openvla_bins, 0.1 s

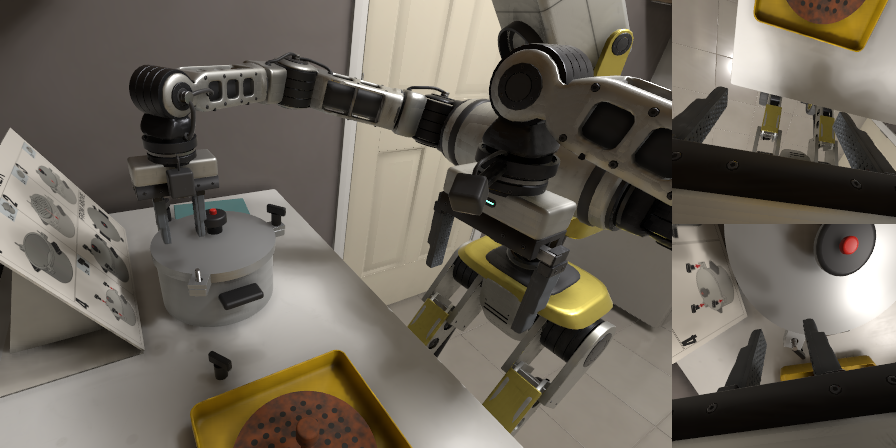R -239 11 586, -8 87 49, 84 -21 50, 40. L 153 66 411, -7 87 49, -52 -45 72, 110. Base. Camera 501, 7 -87 -49

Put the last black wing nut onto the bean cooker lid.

137 139 117 130 112 119 92 128 128 128 128 128 128 255 128 128 128
